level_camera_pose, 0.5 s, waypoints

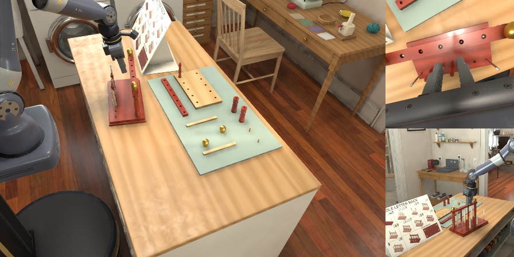R -246 701 1025, 17 98 4, 26 0 -96, 28. Base. Camera 891, 3 71 70, 100 -4 0
R438675506517598504526500404028 B500500500

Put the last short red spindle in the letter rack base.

R477676539520598508536500407028
